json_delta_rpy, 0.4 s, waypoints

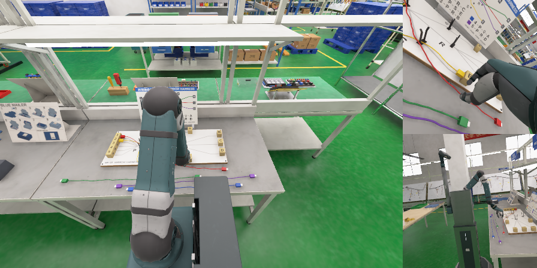R 22 -434 923, 0 0 -100, -12 -99 0, 13, tips 15 27 124, 15 67 125, 7 43 74. Base. Head -92 46. Camera -62 92 1709, -2 -70 -72, -100 3 0

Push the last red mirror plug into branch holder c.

{"arm": {"position": {"x": -0.6, "y": 0.0, "z": 0.0}, "rotation": {"roll": 0.0, "pitch": -0.2, "yaw": 0.1}, "thumb": {"thumb_x": -0.2, "thumb_y": 0.0, "thumb_z": 0.0}, "index": {"index_x": -0.1, "index_y": -0.3, "index_z": -0.1}, "middle": {"middle_x": -0.1, "middle_y": 0.2, "middle_z": -0.1}}, "base": {"forward": -112.7, "left": 0.0, "turn_left": 0.0}, "head": {"pan": 0.1, "tilt": 0.0}}
